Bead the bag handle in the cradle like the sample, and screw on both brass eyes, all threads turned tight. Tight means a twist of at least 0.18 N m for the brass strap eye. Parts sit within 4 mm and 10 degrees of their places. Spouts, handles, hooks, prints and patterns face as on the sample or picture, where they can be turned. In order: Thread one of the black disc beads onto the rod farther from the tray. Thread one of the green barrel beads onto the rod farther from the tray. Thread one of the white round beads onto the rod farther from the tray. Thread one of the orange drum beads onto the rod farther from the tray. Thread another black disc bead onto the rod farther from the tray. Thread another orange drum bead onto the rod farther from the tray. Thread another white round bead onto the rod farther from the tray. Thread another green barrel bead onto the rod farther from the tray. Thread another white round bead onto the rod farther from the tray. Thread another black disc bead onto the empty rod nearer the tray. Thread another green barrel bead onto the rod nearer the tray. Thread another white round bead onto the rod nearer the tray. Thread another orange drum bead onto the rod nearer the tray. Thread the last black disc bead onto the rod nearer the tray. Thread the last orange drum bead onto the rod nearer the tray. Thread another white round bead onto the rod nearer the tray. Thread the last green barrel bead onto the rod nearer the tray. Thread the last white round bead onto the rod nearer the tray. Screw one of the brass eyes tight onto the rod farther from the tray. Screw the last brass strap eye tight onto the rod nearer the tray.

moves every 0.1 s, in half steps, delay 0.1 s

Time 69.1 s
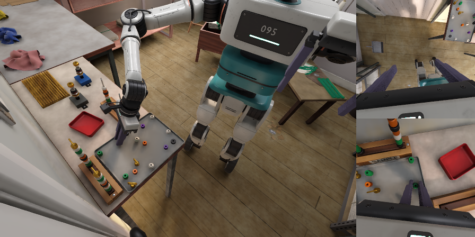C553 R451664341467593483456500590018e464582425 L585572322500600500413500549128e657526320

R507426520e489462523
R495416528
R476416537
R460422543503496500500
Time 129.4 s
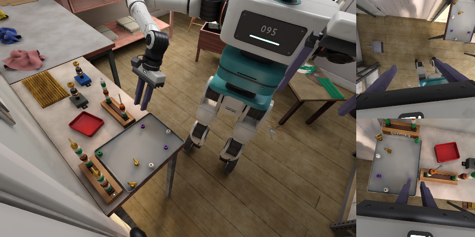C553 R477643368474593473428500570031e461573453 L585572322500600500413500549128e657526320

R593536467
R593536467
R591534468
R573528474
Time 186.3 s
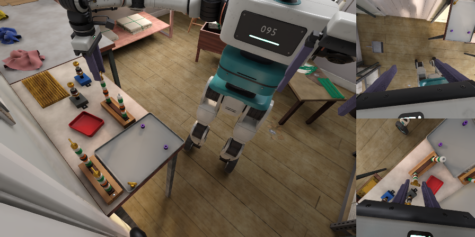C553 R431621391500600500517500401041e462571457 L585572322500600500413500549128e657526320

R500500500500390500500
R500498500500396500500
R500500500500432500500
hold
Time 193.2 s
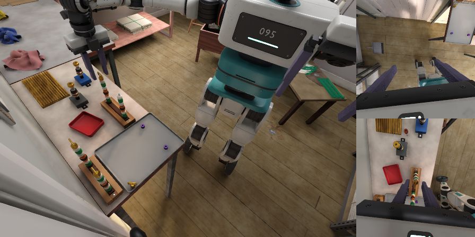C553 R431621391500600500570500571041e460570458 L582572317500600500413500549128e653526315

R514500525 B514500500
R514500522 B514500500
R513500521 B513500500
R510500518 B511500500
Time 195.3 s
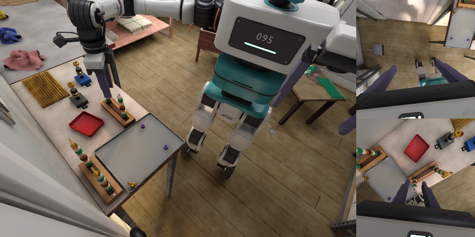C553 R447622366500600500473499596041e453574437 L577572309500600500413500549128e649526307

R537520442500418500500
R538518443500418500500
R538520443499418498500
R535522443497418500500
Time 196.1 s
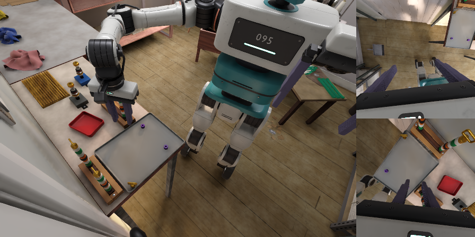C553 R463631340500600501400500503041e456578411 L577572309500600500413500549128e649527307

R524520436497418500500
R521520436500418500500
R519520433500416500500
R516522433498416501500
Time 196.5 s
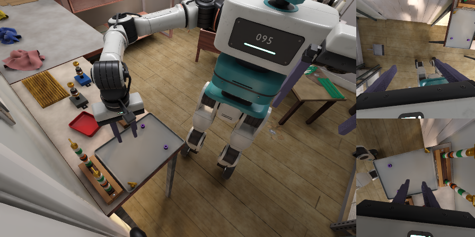C553 R468636325500600501418501443032e461579397 L577572309500600500413500549128e649527307

R514520434498418501500
R512520434498418501500
R510522433497420500500
R510532430499434498500
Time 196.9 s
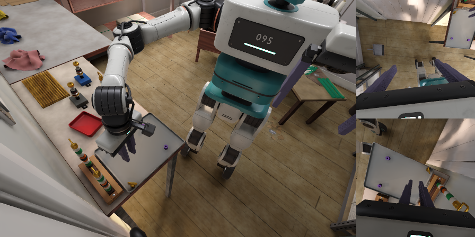C553 R470641311500600501467500405022e470578383 L577572309500600500413500549128e649527307

R510540433498454501500
R507546454498476501500
R503544476
R499528493
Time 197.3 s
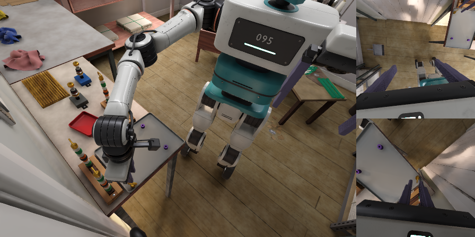C553 R472650299500600501496501400022e480581373 L577572309500600500413500549128e649527307

hold
R499500498
hold
hold
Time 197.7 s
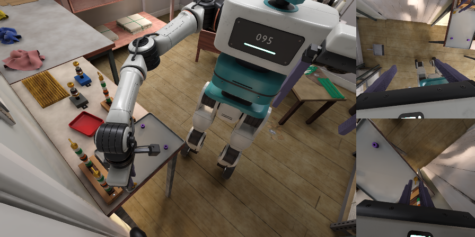C553 R472652298500600500496500400022e480581372 L577572309500600500413500549128e649527307

R500522500
R500546500
R500550500
R502540499
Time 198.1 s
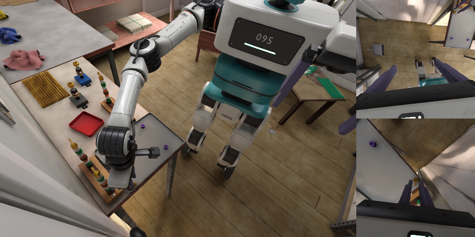C553 R472658298500600500496500400022e482584372 L577572309500600500413500549128e649527307

R500522500
hold
hold
R500500500500500500478
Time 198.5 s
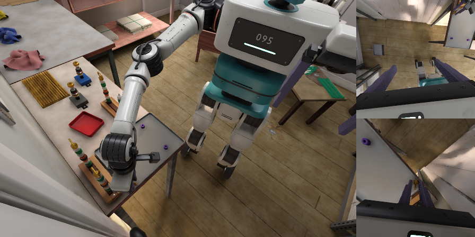C553 R472662298500600500496500400022e483586372 L577572309500600500413500549128e649527307

hold
hold
hold
hold
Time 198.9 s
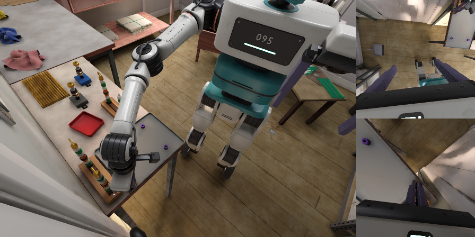C553 R472662298500600500496500400003e483586372 L577572309500600500413500549128e649527307

hold
R500472500
R498442504
R494422521
R490416540
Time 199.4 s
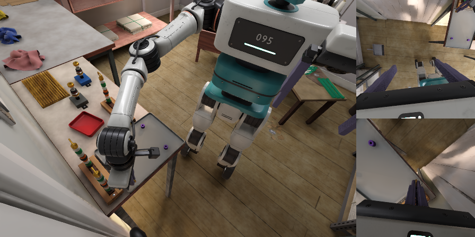C553 R472652300500600500496500400003e478581375 L577572309500600500413500549128e649527307

R480426565500502500500
R473442582502504499500
R471456592502506499500
R471462594502508499500
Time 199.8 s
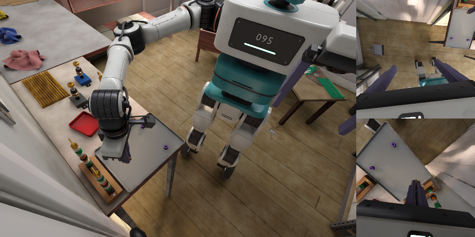C553 R467638316499600499493499400003e464577392 L577572309500600500413500549128e649527307

R471466597502508499500
R469466599502508499500
R469466599503508497500
R471464597503508497500
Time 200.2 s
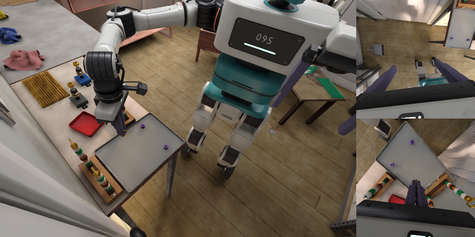C553 R460630338500600499487499401003e455575412 L577572309500600500413500549128e649527307

R471464597503510500500
R469466596503510500500
R469466596502508499500
R471466592502506499500
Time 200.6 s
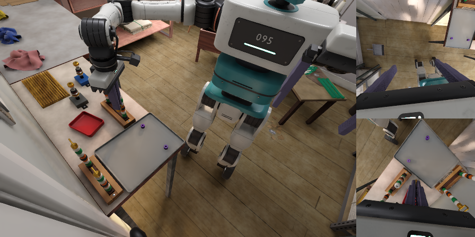C553 R454622359500600499480499402003e453572433 L577572309500600500413500549128e649527307

R477472574502506499500
R484482551
R491492526501502502500
R498498507
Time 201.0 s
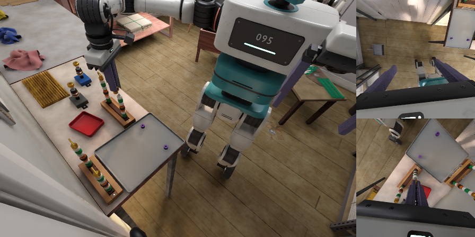C553 R450618371500600500477500403003e454570444 L577572309500600500413500549128e649527307

hold
hold
R510502496
R517506495
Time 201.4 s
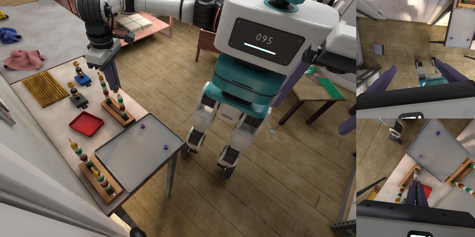C553 R451618371499600500477500403003e454570443 L577572309500600500413500549128e649527307

R514508495
R506508498500500497500
R500510500
R500510500
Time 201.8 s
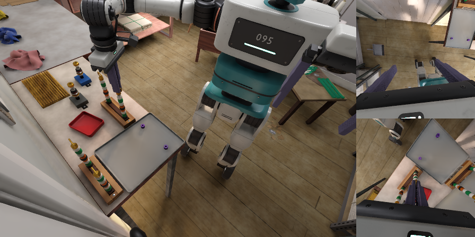C553 R453620370500600500477500403003e454570443 L577572309500600500413500549128e649527307

hold
R500500500
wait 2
R500500500500522500500
R500502500500558500500
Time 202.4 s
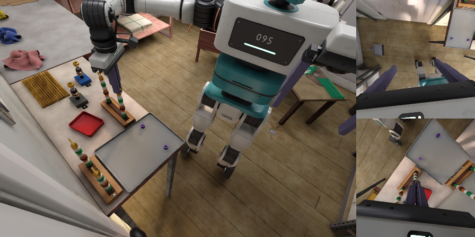C553 R453620370500600500475500403003e454571443 L577572309500600500413500549128e649527307

R500502500500582500500
R500504500500590500500
R500504500500592500500
R500504500500592500500
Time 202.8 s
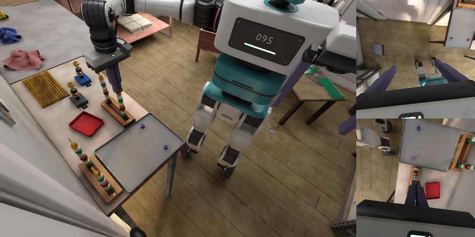C553 R453620370500600500423500436003e454571443 L577572309500600500413500549128e649527307

R500504500500590500500
R500504500500590500500
R499504498500590500500
R499506498500592500500
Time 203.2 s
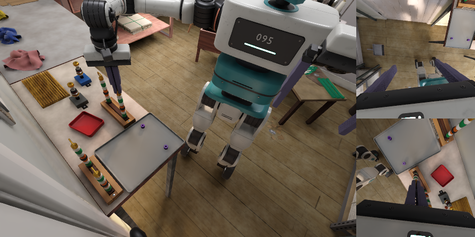C553 R453620370500600500400500500003e454571443 L577572309500600500413500549128e649527307

R500506500500592500500
R498506501500590500500
R498506501500590500500
R497504500500592500500
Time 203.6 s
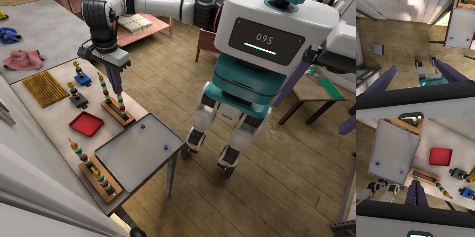C553 R453621370500600500423500564003e454572443 L577572309500600500413500549128e649527307

R497504500500592500500
R498506501500592500500
R498506501500592500500
R498506501500590500500
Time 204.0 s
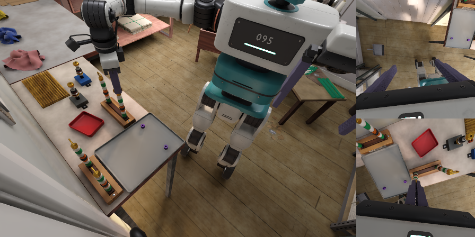C553 R453621370500600500483500599003e454572443 L577572309500600500413500549128e649527307

R498506501500590500500
R498506501500592500500
R498506501500592500500
R498506501500590500500
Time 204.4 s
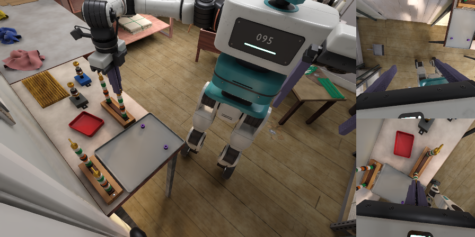C553 R453621370500600500550500587003e454572443 L577572309500600500413500549128e649527307

R498506501500590500500
R498506501500592500500
R498506501500578500537
R497506500499540498500
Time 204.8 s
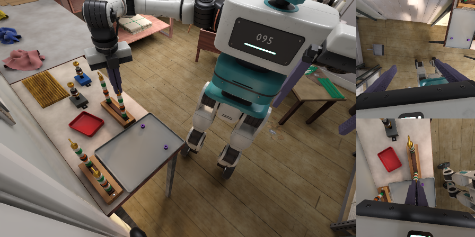C553 R453621370499600500594501535003e454573443 L577572309500600500413500549128e649527307

hold
R498504501500502500500
hold
hold
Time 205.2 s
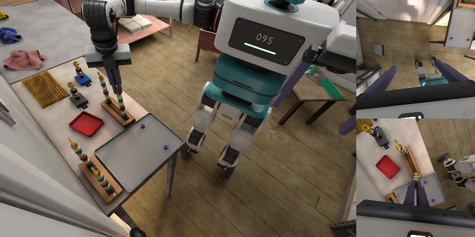C553 R453621370500600500597500525028e454573443 L577572309500600500413500549128e649527307

hold
R500498500
R499496498500484500500
R499496498500450500500
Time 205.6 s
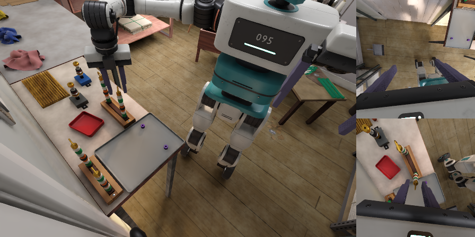C553 R453621370500600500596500526040e454573443 L577572309500600500413500549128e649527307

R500498500500420500500
R500500500500410500500
R500500500500410500500
R500500500500410500500
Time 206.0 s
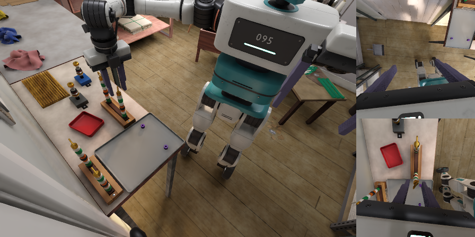C553 R453620370500600500565500576040e454573443 L577572309500600500413500549128e649527307

R500500500500408500500
R500500500500408500500
R500502500500410500500
R500502500500410500500
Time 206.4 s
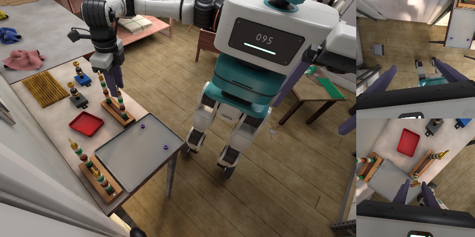C553 R453620370500600500501500600040e454573443 L577572309500600500413500549128e649527307

R500500500500408500500
R500498500500408500500
R500500500500410500500
R500500500500410500500
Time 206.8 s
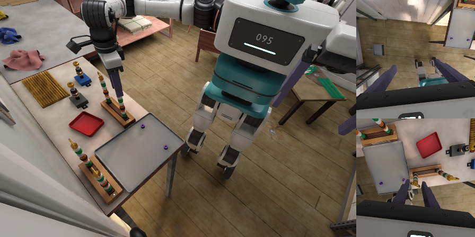C553 R453620370500600500437500577040e454574442 L577572309500600500413500549128e649527307

R500500500500408500500
R500500500500408500500
R500500500500410500500
R500500500500410500500
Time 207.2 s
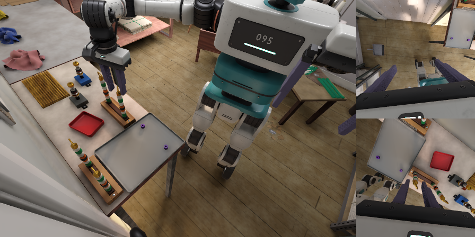C553 R453620370500600500402500519040e454574442 L577572309500600500413500549128e649527307

R500500500500410500500
R500500500500410500500
R500500500500408500500
R500500500500408500500
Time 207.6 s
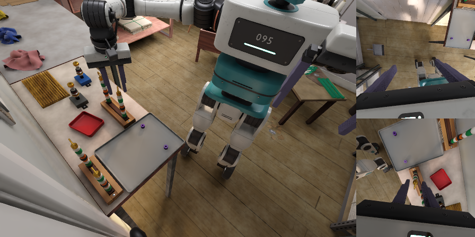C553 R453620370500600500413500451040e454574442 L577572309500600500413500549128e649527307

R500500500500410500500
R500500500500410500500
R500500500500408500500
R500500500500408500500
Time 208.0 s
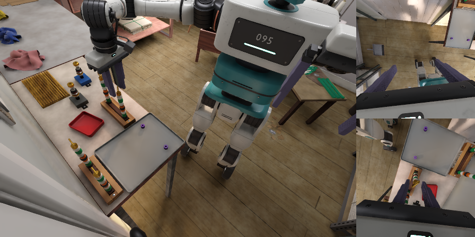C553 R453620370500600500464500407040e454575442 L577572309500600500413500549128e649527307

R500500500500410500500
R500500500500410500500
R500500500500410500500
R500500500500408500500
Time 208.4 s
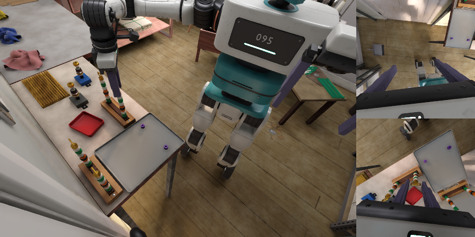C553 R453620370500600500533500406040e454575442 L577572309500600500413500549128e649527307

R500502500500408500500
R500502500500410500500
R500500500500410500500
R500498500500410500500
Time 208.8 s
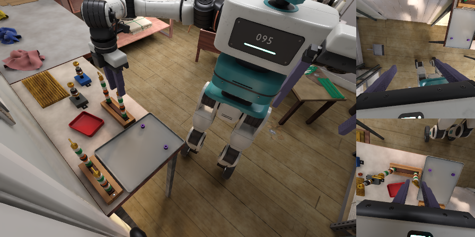C553 R453621370500600500586500449040e454575442 L577572309500600500413500549128e649527307

R500500500501436502500
R500500500501474502500
hold
hold
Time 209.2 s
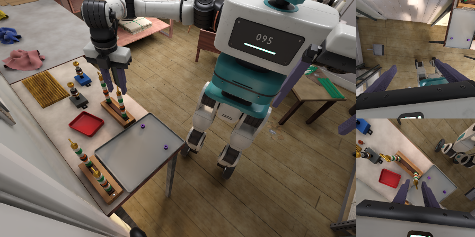C553 R453620370500600500599500484040e454575442 L577572309500600500413500549128e649527307

R500500500500500500460
hold
hold
hold
hold
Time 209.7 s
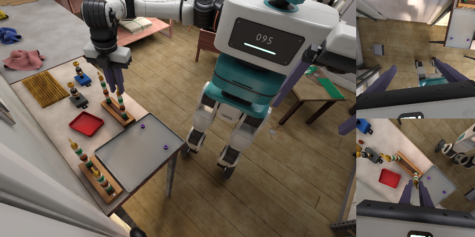C553 R453620370500600500599500484004e454575442 L577572309500600500413500549128e649527307

hold
R500500500500502500500
R500500500500534500500
R500500500500578500500
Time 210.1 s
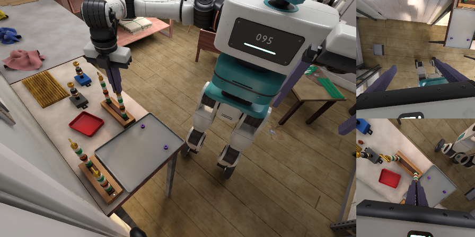C553 R453620370500600500596500474003e454575442 L577572309500600500413500549128e649527307

R500500500500602500500
R500500500500608500500e500494500
R500500500500610500500
R500500500500610500500
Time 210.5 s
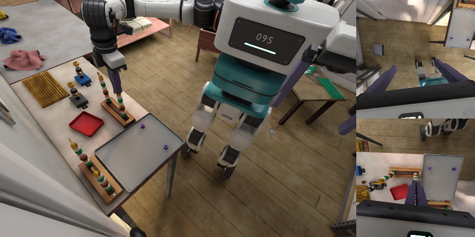C553 R453620370500600500548500412003e454575442 L577572309500600500413500549128e649526307

R500500500500610500500
R498500501500610500500
R498500501500610500500
R500500500500610500500
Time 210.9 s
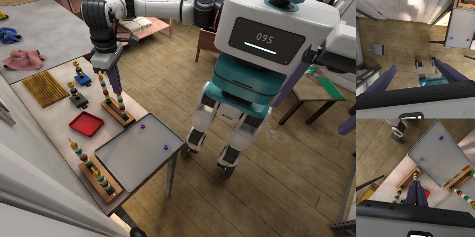C553 R453620370500600500466500406003e454575442 L577572309500600500413500549128e649526307

R500502500500608500500
R500502500500608500500
R498500501500610500500
R498500501500610500500
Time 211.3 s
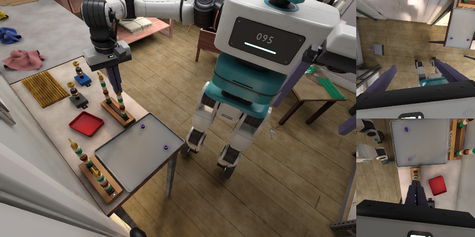C553 R453620370500600500408500462003e454576442 L577572309500600500413500549128e649526307

R500500500500610500500e500494503
R500500500500610500500
R500500500500608500500
R500500500501608502500
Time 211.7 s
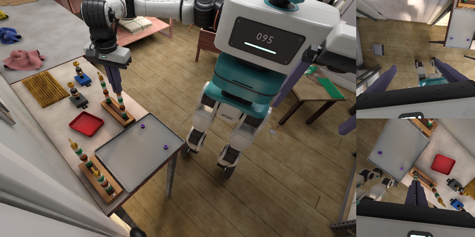C553 R453620370501600500410501543003e454575442 L577572309500600500413500549128e649526307

R500500500501610502500
R500500500500610500500
R500500500500610500500
R500500500500610500500
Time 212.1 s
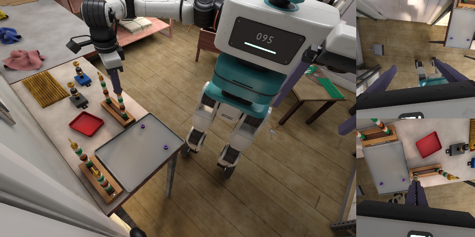C553 R453621370500600500472500596003e454576442 L577572309500600500413500549128e649526307

R500500500500608500500
R500500500500608500500
R500500500500610500500
R500498500500610500500e500494503
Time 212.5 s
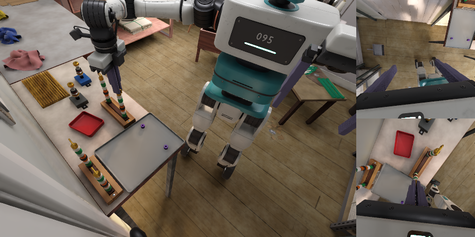C553 R453621370500600500552500585003e454576442 L577572309500600500413500549128e649526307

R500498500500610500500
R500500500500608500537
R500500500501576502500
R499500498501530502500
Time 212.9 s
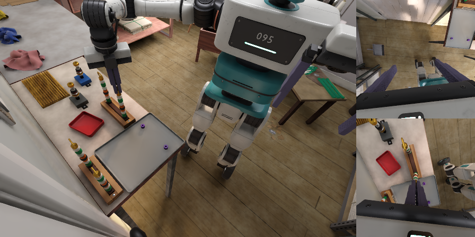C553 R453621370500600500596500528003e454575442 L577572309500600500413500549128e649526307

R499498498500506500500
hold
hold
R501500502500498500500
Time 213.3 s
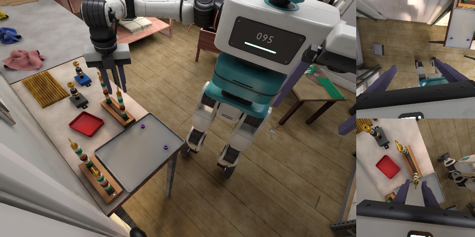C553 R453620370500600500597500525040e454575442 L577572309500600500413500549128e649526307

R501500502500466500500
R500502500500422500500
R500502500500398500500
R500500500500392500500
